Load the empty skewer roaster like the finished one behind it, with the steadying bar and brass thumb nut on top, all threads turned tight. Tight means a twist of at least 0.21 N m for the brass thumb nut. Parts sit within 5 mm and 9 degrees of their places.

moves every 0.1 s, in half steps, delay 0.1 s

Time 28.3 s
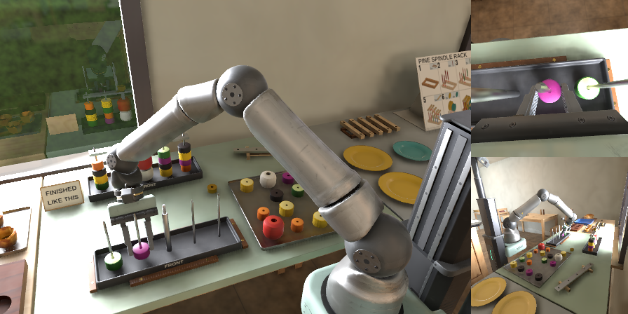C533 R442670410518587453407500463039e503567417

R500506500500500500508
R500502500
hold
hold
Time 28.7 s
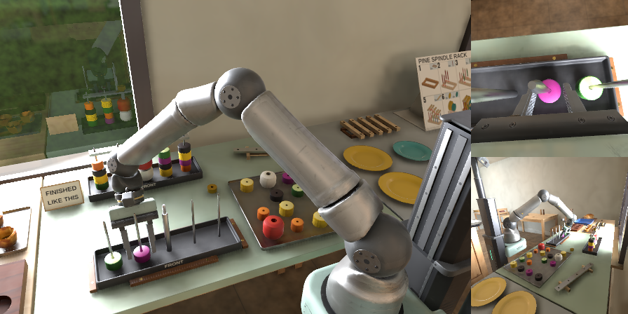C533 R442672410518587453407500463047e502568417

hold
R496484510
R492464520
R491442534e514490508
R493428546
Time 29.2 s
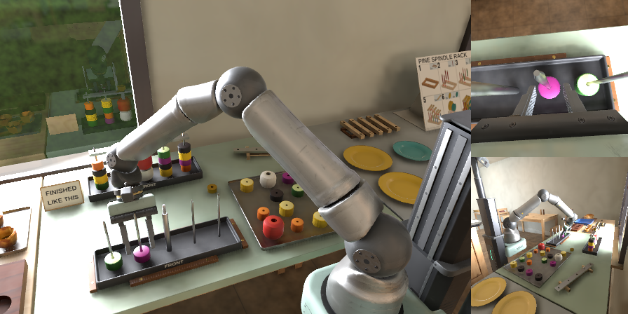C533 R442669412518587453407500463047e503567417

R517436562500496500500
R546458571500494500500
R566482574500496500500
R574494572500494500500
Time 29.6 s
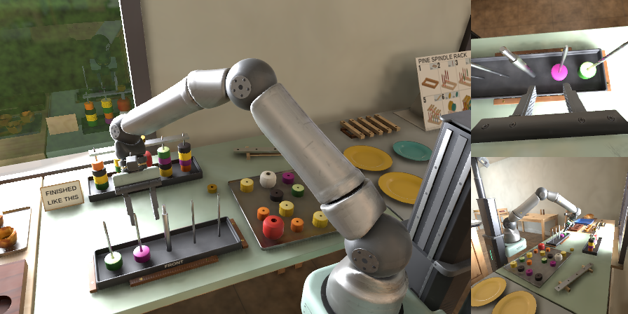C533 R445656425519587454408500461047e508564420

R578500570500494500500
R578502570500494498508
R580504572500494498500e539494529
R578504572500494500500e541496529
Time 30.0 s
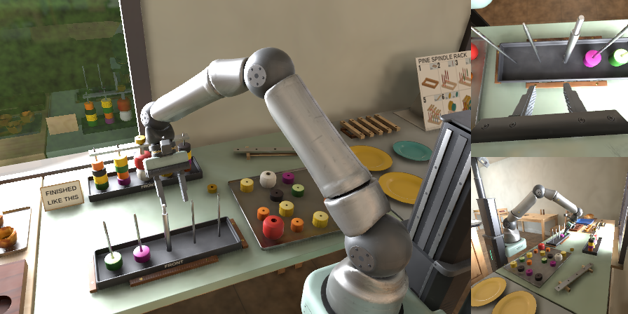C533 R462655441521587455409500458056e517560425

R578502572500494500500e539498525
R578502570500494500500
R578502572500494500500
R578502570
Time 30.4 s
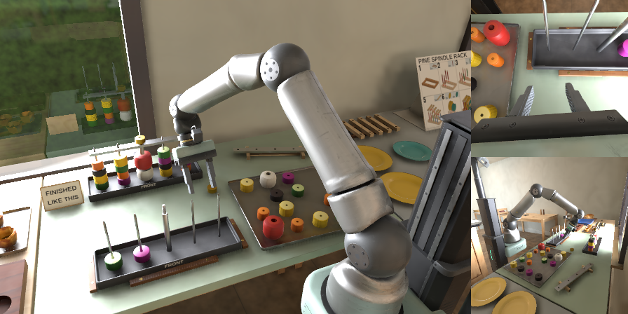C533 R480656457523587456411499454055e526560431

R578504570500496498500
R578506572500494498500
R576510570500494500500
R572512564500494500500e531516529
